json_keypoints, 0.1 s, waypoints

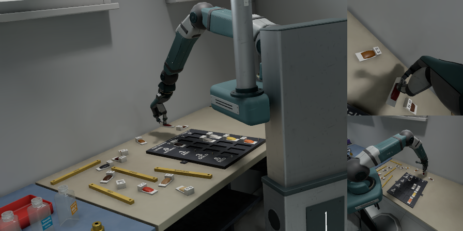R 714 189 67, -5 -15 -99, 90 43 -11, 7, tips 16 31 124, 16 61 125, 7 45 64. Base. Camera -1019 707 582, 92 -30 -26, -34 -93 -11
{"arm": {"points": [720.3, 206.8, 185.1, 702.0, 182.9, 68.2, 725.9, 194.3, 65.1], "thumb": [16.4, 31.3, 124.0], "index": [15.6, 61.3, 125.0], "middle": [6.8, 44.5, 64.4]}, "base": [0.0, 0.0, 0.000]}

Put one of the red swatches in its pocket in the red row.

{"arm": {"points": [720.0, 206.4, 184.6, 704.6, 184.1, 67.2, 722.5, 192.7, 65.0], "thumb": [16.9, 37.7, 122.2], "index": [16.3, 56.6, 123.9], "middle": [6.7, 44.5, 64.3]}, "base": [-12.5, 0.0, 0.000]}
